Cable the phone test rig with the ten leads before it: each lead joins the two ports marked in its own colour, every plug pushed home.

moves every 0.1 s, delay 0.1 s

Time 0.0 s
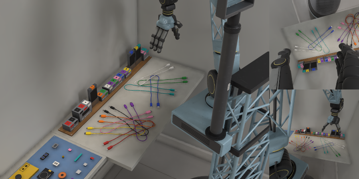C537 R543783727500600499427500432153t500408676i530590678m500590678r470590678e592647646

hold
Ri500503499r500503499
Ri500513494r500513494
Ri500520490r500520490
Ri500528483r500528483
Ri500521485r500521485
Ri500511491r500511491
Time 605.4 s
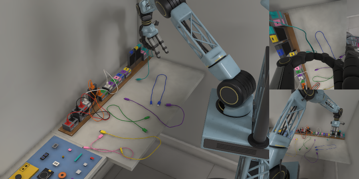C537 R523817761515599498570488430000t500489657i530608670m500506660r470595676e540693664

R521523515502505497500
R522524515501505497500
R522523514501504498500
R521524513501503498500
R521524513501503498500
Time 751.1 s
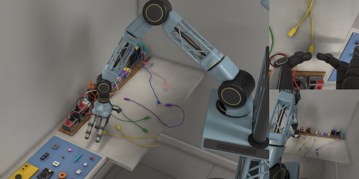C537 R455858626492599489464487408014t500481658i530625657m500517660r470624657e524692642

R509511498502504499500
R508510497502503499500
R506510498502502500500
R504510499501502500500
R502509500
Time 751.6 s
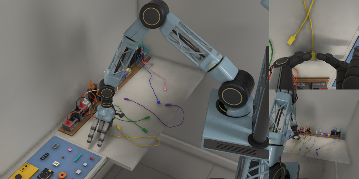C537 R459864625492599493459490409014t500481658i530625657m500517660r470624657e521693637

R501508501
R501507500
R500506499
R500505500
R500504500
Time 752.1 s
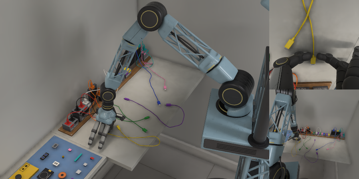C537 R459867625493599493458490410013t500481657i530625657m500517660r470624657e519696637

R500504500t500499501
hold
Rt500498502
hold
Rt500497503
hold
Rt500496504
hold
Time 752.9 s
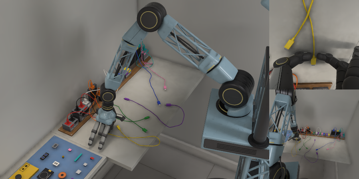C537 R459868625493599493458491410013t500481657i530625657m500517660r470624657e519696637

hold
R500502500t500496504
R500501500t500498503m500498500
Rt500503502m500495500
R500502500t500504501m500495500
Rm500495500
Rt500504500m500495500
Rm500495500
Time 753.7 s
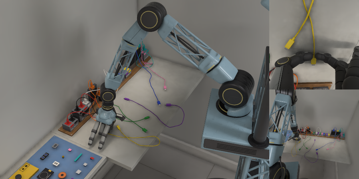C537 R459867625493599493458491410004t500485657i530625657m500512660r470624657e519696637

Rt500503501m500496500
Rt500503501m500497500
Rt500502499i500498502m500494497r500499502
Ri500497503r500498502
Rt500502499r500496504
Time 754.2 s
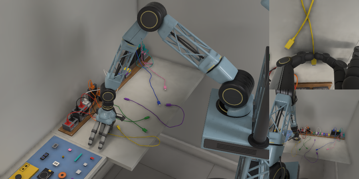C537 R459867625493599493458490410000t500487657i530624658m500509661r470624657e519696637

R500502499m500494497r500495504
Ri500499501r500496504
R500499499
R500496499
R500493500r500500499
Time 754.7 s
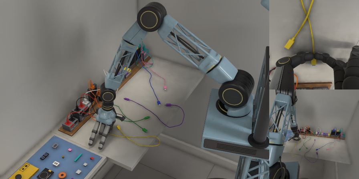C537 R459867625493599493458490410000t500487658i530621660m500508660r470619662e519695637

R500490500t500503498i500499501m500494496r500501499
R500487500t500504498i500498502m500493496r500499501
R500484500i500497503m500492496r500494504
R500480500t500505497i500496503m500492495r500495504
R500479500m500491495r500496503
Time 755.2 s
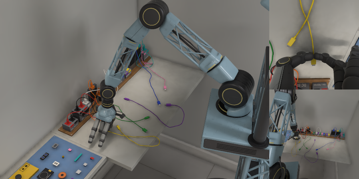C537 R459861625493599493458490410000t500487658i530619662m500507660r470615665e523690637

R500481500t500506497i500498501m500490494r500495503
R500484500m500489494r500496503
R500490500t500507496i500501499m500489493r500495503
Rm500488493r500495503
Rt500508496i500503498m500487492
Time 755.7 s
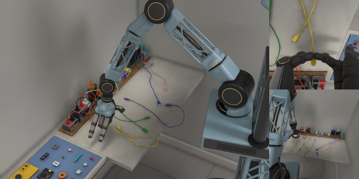C537 R459853625492599493458490410000t500487658i530610669m500507661r470609669e527686637

Rt500509495i500502498m500486491r500495503
Ri500502499r500494503
Rm500485490r500494503
Rt500510495i500501499m500484490r500495503
Rt500510494m500483489r500495502
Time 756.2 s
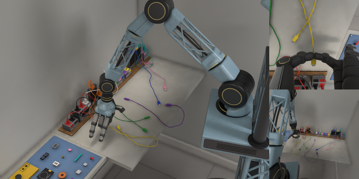C537 R459853625493599493458490410000t500487658i530609670m500507661r470601673e527686637

hold
Rt500510494i500502499r500496502
R501498500
R501491500500501500500
R502481499500503500500
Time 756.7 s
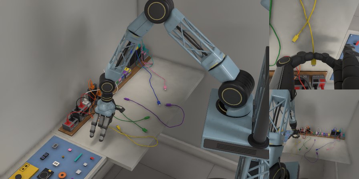C537 R459852625493599493458490410000t500487658i530606672m500507661r470596676e528685637

R504468498500510502500
R505458497499517503500
R505453497498526505500t500511493m500481487r500499500
R506454497498532506500t500514492m500478485
R506457496497535506500t500515490m500476483
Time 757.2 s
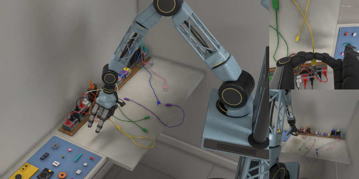C537 R461833624485599494434486427000t500487658i530607671m500507661r470595676e541668627

R505460495497535506500i500502499r500502499
R505465497498534506500t500515490i500503498r500504499
R504468497498532506500t500513492i500504497m500479486r500506497
R504469497498529505500t500511493i500504497m500482488r500507497
R504471498499527505500t500509495i500505496m500485491r500508496e521484468
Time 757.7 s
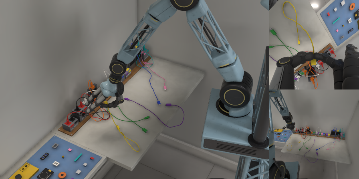C537 R463814622473596503406474479000t500488658i530610669m500507661r470599674e555655608

R504471498499527505500t500506496i500503498m500489493r500508495e521486472
R504470496499527505500t500504498i500502498m500493496r500508495e523487475
R504467497498526504500i500502498r500508494e525488479
R505465497499525504500t500505497i500503497m500492495r500507496e526488482
R505459497499523504500i500501499m500491495r500504497e530487483
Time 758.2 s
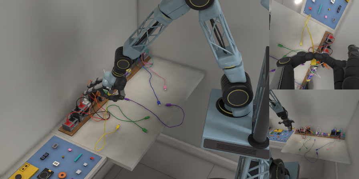C537 R465797621469594515410466526000t500487659i530614666m500507661r470611667e568648596

R506455497499520503500m500490494
R507452497499514503500t500506496
R507452498498511503500t500507496m500489493
R508452498495514505500
R508453498492519508500t500508495i500499501m500487492r500499501
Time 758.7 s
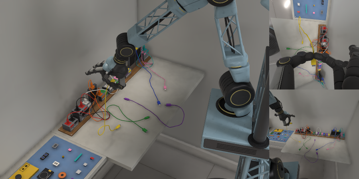C537 R468773620468592521424461552000t500487658i530615665m500507661r470614665e587642593

R508454498489525512500
R508456498487529513500i500498502m500486491r500498501
R508459498486531514500t500509495i500498502m500485491r500498501
R507462499487531514500t500509494i500498501m500485490r500498501
R507464499487531514500t500510494i500501499m500484490r500499501
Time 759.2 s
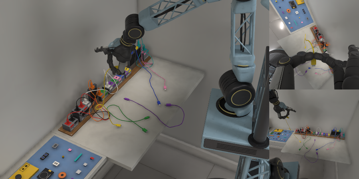C537 R472750619458588520468465588000t500487658i530613667m500507661r470612667e608639594

R507464499487530514500i500501499m500483489r500499501
R507463499487530514500t500511493i500498501r500498501
R508461499488529514500m500482488r500498501
R510457499488528513500i500496502m500481487r500498501
R511455499489526512500t500512492i500497502r500499501
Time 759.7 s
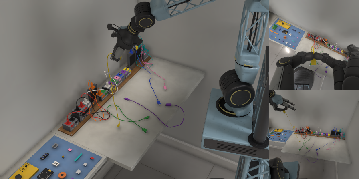C537 R476730618449582526526486595000t500487658i530610668m500507661r470609668e625639594

R511456501492519508500m500480486r500498501
R509460501495512505500
R507471501t500513491i500498501m500479485r500498501
R505481501
R502491501500500500500t500514491i500498501m500477484r500498502
